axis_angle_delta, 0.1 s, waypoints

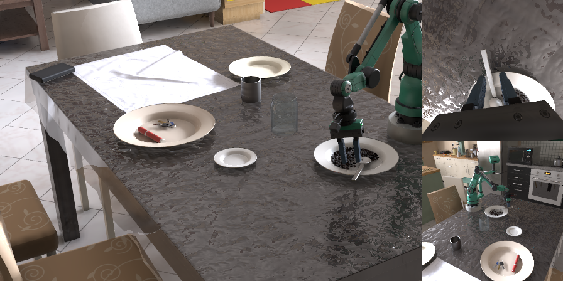R 312 141 70, -6 21 -97, 71 -68 -20, 23. Camera 1202 1375 884, -35 -82 -45, -91 41 -5

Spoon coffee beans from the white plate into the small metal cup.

position: -0.3 2.2 0.4; rotation: -0.81 -0.57 -0.12 11.4
